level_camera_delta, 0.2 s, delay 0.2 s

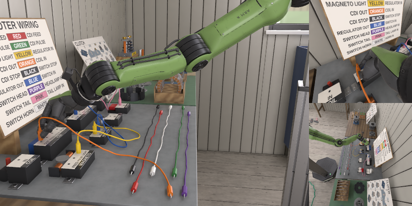R -296 285 712, -49 80 -35, -59 -1 81, 3, tips 14 36 124, 16 61 125, 6 45 63, -10 43 56. Base. Camera 358, 0 28 96, 100 0 0

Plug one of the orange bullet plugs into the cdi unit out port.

R500500500500500500504t501496500i500501500m500499505r500499505 B500500500
